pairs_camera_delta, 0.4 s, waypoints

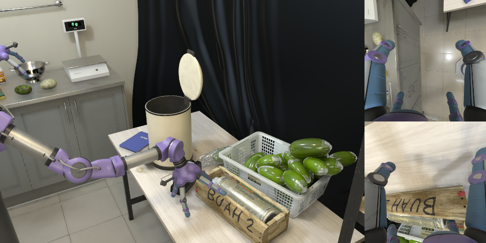R 74 341 1516, 43 85 31, 48 -50 72, 195, tips 0 -108 179, 144 0 159, -3 117 175, -144 0 159. L -952 -267 1852, 17 64 75, 93 15 -34, 195, tips 0 110 179, 110 0 179, 0 -110 179, -110 0 179. Camera 1812, -4 -89 -46

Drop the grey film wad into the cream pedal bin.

R: position x=-47 y=+21 z=-40 rotation rx=+0.8 ry=-0.6 rz=+4.7 grip=-6 index index_x=+3 index_y=+0 index_z=-3 middle middle_x=+5 middle_y=-14 middle_z=+5 ring ring_x=-3 ring_y=+0 ring_z=-3 | L: position x=+0 y=+0 z=+0
